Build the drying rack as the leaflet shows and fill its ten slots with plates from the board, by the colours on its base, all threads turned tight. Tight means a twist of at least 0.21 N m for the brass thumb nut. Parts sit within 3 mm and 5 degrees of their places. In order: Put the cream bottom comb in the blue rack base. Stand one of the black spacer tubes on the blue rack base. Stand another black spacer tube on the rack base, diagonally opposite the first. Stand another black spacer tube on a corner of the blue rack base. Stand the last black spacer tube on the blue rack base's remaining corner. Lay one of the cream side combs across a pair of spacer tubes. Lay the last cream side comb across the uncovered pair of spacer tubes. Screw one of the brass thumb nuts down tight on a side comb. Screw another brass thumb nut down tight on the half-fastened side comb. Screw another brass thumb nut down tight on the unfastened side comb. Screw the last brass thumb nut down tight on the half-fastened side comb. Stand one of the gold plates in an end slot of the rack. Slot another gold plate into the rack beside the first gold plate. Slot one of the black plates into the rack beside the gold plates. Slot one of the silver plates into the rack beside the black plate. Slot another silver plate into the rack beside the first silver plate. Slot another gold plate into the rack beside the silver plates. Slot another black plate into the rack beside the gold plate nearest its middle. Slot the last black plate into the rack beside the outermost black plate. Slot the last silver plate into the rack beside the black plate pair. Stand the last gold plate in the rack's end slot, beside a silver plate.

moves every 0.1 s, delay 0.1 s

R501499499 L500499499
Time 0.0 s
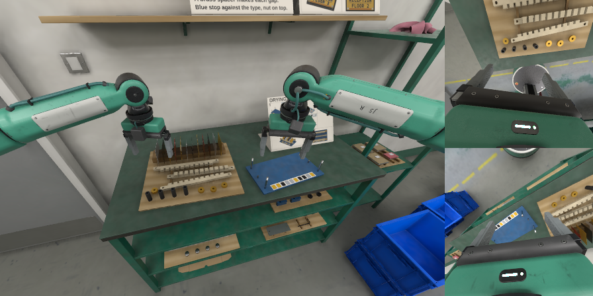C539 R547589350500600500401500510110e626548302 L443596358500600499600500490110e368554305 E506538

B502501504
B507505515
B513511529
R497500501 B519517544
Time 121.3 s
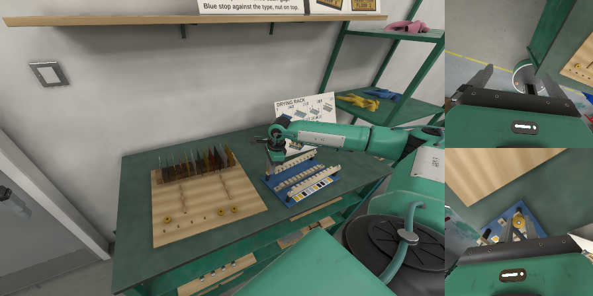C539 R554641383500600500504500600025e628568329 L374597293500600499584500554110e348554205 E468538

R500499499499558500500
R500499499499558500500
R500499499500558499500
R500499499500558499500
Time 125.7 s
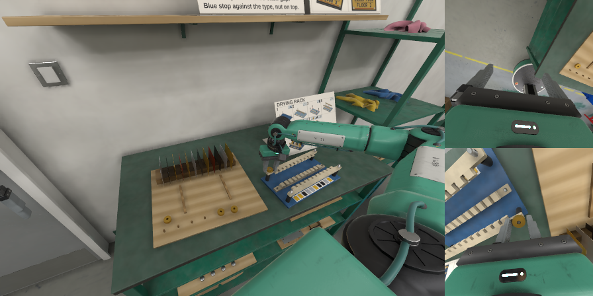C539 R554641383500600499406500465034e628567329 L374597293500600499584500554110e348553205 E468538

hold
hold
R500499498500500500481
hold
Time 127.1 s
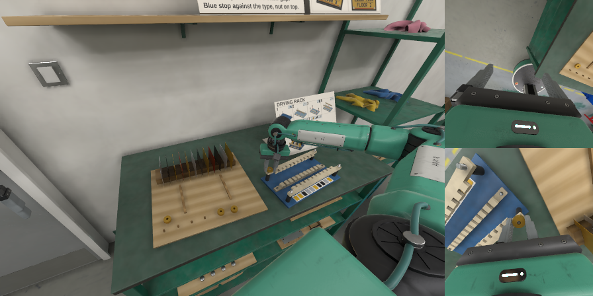C539 R554641383500600499403500526027e628567329 L374596293500600499584500554110e348553205 E468538

R500499499500558499500
R500499499500558499500
R500499499500558500500e499498503
R500499499500558500500
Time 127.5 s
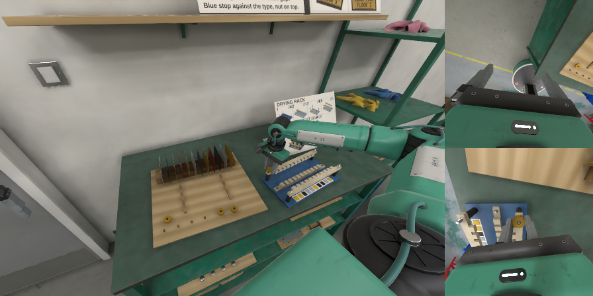C539 R554641383500600499455501589027e628567329 L374596293500600499584500554110e348553205 E468538

R500499499500558500500
R500499499500558499500
R500499499500558499500
R500499499500558500500
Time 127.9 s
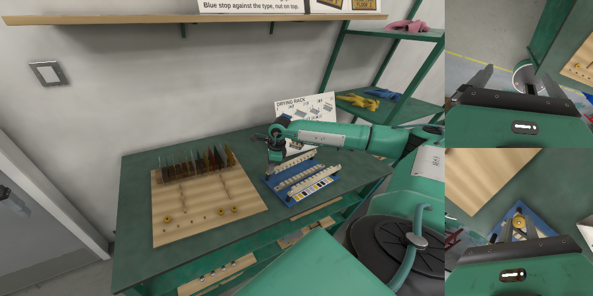C539 R554641383501600499535501594027e628567329 L374596293500600499584500554110e348553205 E468538

R500499499500558500500
R500499499500558500500
R500499499500558499500
R500499499500558499500
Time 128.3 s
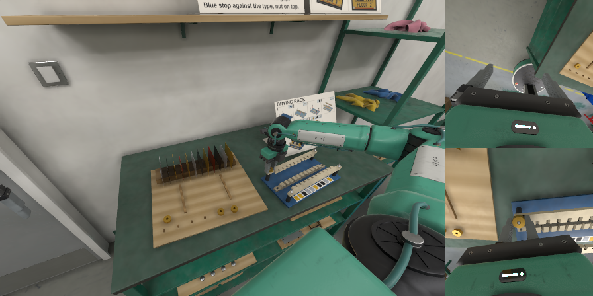C539 R554641383500600499593500537027e628567329 L374596293500600499584500554110e348553205 E468538

R500499499500557499500e498498503
R500499499500558499500
R500499499500559499500
R500499499500558499500
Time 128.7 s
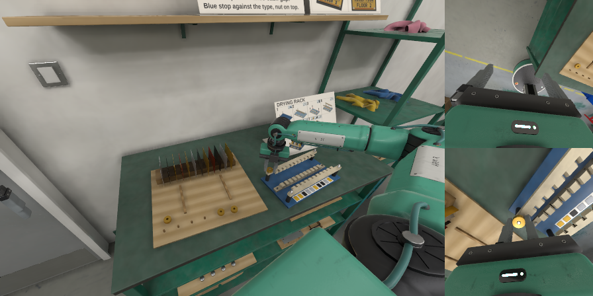C539 R554642383500600499590500456027e628567329 L374597293500600499584500554110e348553205 E468538

R500499499500557499500
R500499499500558500500
R500499499500558500500
R500499499500554500510
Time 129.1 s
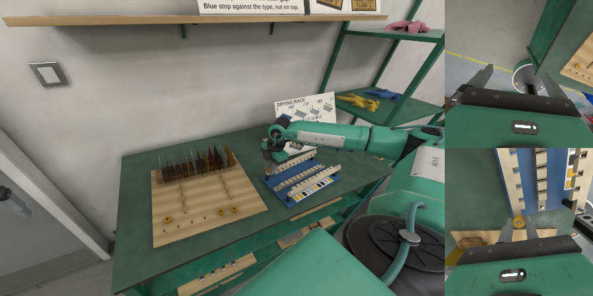C539 R554641383500600500538500407027e628568329 L374597293500600499584500554110e348553205 E468538

R500499499499535500508
hold
R500499499500502500500
R500499499500496500500
